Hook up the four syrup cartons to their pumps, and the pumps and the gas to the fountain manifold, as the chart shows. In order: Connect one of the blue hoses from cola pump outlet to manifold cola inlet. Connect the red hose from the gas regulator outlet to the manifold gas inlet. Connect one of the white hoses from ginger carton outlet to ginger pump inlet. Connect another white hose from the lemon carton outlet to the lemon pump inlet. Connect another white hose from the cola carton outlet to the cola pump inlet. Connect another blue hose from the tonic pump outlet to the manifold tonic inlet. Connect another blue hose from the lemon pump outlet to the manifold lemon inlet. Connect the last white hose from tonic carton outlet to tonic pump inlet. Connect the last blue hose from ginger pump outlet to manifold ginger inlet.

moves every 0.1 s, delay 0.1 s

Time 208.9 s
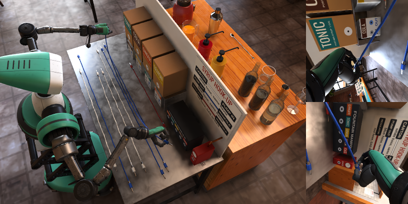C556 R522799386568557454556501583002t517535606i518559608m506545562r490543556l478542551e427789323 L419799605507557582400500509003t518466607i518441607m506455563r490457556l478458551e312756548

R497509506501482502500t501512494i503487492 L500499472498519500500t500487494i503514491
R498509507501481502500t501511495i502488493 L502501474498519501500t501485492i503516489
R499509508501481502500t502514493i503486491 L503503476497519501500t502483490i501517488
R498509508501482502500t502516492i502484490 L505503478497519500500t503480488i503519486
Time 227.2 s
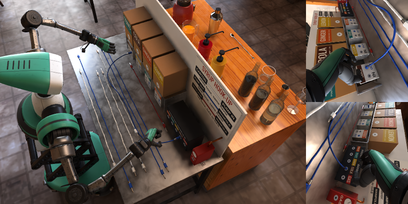C556 R515812397575565511485500599015t517526606i517568608m506544574r490540566l479539560e418791319 L433812572558565550434500575015t517474606i517432608m507457574r490460566l479461560e330728543

L500500501e513490494
Le505496497
hold
hold
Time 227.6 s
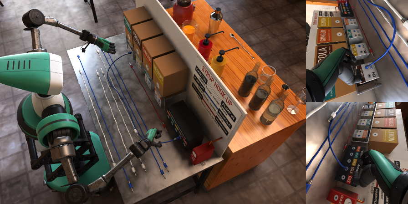C556 R515812397575565511485500599015t517526606i517568608m506544574r490540566l479539560e418791319 L434812572558565550434500575015t517474606i517432608m507457574r490460566l479461560e335724540

hold
hold
Re499507502
Re499515505
Re499521508
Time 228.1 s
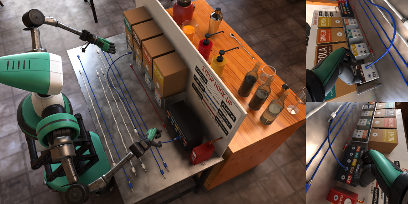C556 R515812397575565511485500599015t517526606i517568608m506544574r490540566l479539560e418792319 L433812572558565550434500575015t517474606i517432608m507457574r490460566l479461560e335724541

Re500521509
hold
hold
hold
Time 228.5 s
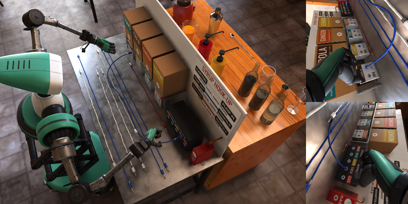C556 R515812397575565511485500599015t517526606i517568608m506544574r490540566l479539560e418799322 L434812572558565550434500575015t517474606i517432608m507457574r490460566l479461560e335724541

R497500505500508500500t500502500i500497500 L502500497500492499500t500498500i500503500
R495501510500515500500i500498499l500500499 L503500495500484499500t500498499i500502499
R494500512500516500500t501509497i502492497m500500498r500500498l500500498 L501500494499484500500t501491497i502509497m500500498r500500498l500499498
R494500511500514500500t500502500i500499500m500500501r500499500l500500499 L501501491499487501500t500498500i500501500m499500500r499500500l501500500e456573519
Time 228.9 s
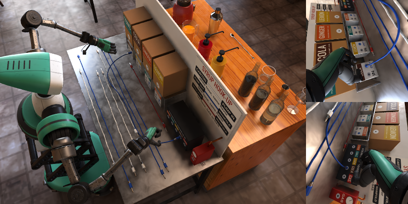C556 R514812399576565503496500600013t517527606i517566607m506544574r490540566l479539560e418798322 L434812572552564557426501567013t517473606i517434608m507457574r490460566l479461560e327731544

R495500511500514500500t500505498i501494498m500500499r500500499l500500499 L504501489499487501500t500495498i501506498m500500499r500500499l500500499e475570515
R496501511501516501500t499497502i499502502m500500501r500500501l500500501 L507500490500485501500t499503502i499498502m500500501r500500501l500500501
R496501512501517500500t500502499i500495499m500500499r500501499l501500500 L507500491500483501500t500498499i500504499m500500499r500500499l500500499
R495502512500517500500t500497502i499503502m500500501r500500501l500500501 L506501491500482500500t500503502i499497502m500500501r500500501l500500501
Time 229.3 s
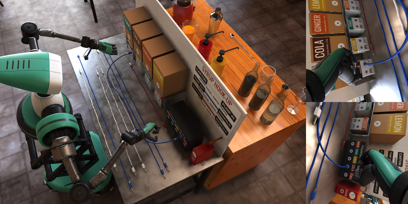C556 R511812403574566486518500598006t517532605i518562606m506544573r490540565l479539559e421797323 L435812568538566565414501550005t517468605i518439606m506457573r490460565l479461559e315757550

R495500512500518500500 L505500493500482500500
R495500513501518500500 L504501493500483500500
R495500513501517500500t500499500 L504501493500483500500t500501500
R495500513500517500500 L504500493500482500500
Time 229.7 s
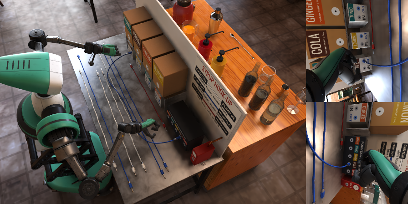C556 R509813408568566468544499590009t517530607i518564608m506544574r490540566l478539559e429803330 L437813565520566572403501526009t517471607i518436608m506457574r490460566l478461560e321773553

R495501512500517501500 L504500492500482501500
R495501513500517501500 L505501492500483501500
R496501513500517500500 L505502493500483501500
R496501513500518500500 L504502493500483501500
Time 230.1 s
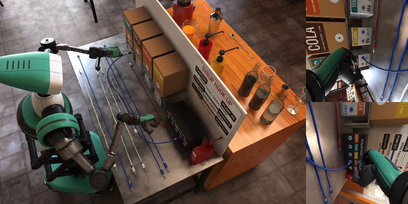C556 R507814413556567452565499576010t517530606i517565608m506544574r490540566l478539559e436812345 L438813562501567574400501500010t517471606i518436608m506457574r490460566l478461560e334791553

R497503513500517500500 L506504494500483500500
R501508516500515500500 L511509496500484500500
R507515519500513500500 L517516497500487501500
R513523522500511500500 L523523499500489501500
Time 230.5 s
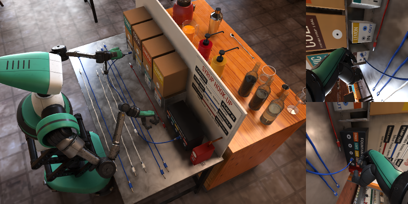C556 R505816419542568440582499557010t517530606i517565608m506544574r490540566l478539559e441817361 L440815559482568571403501475010t517471606i518436608m506457574r490460566l478461560e349802549

R517529525500509500500 L528530502500491500500
R520533527500508500500 L532534503500492500500e532512484
R517529522500506500500 L527529503500494500500
R509515511 L514515502
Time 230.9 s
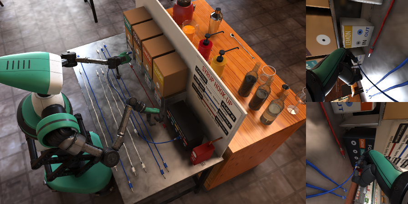C556 R512827429532568434590500543010t517530606i517565608m506544574r490540566l478539559e444819376 L452827559471568567408500460010t517471606i518436608m506457574r490460566l478461560e364809542

R502503503
hold
R499500499
hold
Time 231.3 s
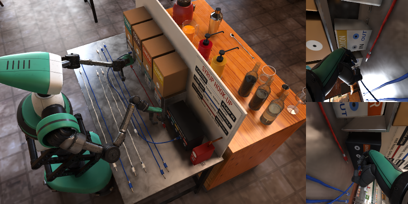C556 R514831432531568433591500541010t517530606i517565608m506544574r490540566l478539559e444820380 L455831560470568567409500458010t517471606i518436608m506457574r490460566l478461560e367810541

hold
R501501500 L501501501
hold
hold
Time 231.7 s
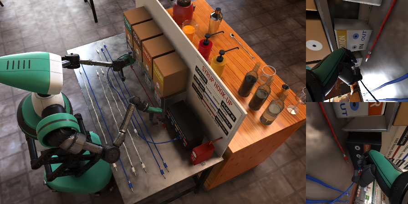C556 R514832432531568434591500542010t517530606i517565608m506544574r490540566l478539559e444820379 L455831560470568567409500459010t517471606i518436608m506457574r490460566l478461560e367810541

R501500501499492502500 L501501500500507502500
R502501501497485503500 L502501501500515504500
R503501500497482503500 L502501501499518504500
R503501500497482503500e501495479 L502501501499518504500
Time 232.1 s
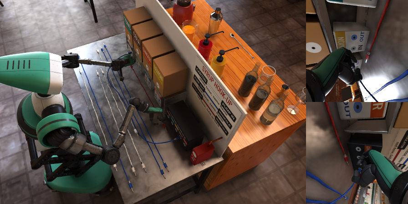C556 R515832433536567436586503551010t517530606i517565608m506544574r490540566l478539559e443820376 L456832560475567570405497469010t517471606i518436608m506457574r490460566l478461560e364809542

R503501501497482503500 L502501502499518504500
R503501501497482503500 L502501502499518504500
R503502501498483504500 L503502502499517504500
R504503501498483504500 L504503503500517504500
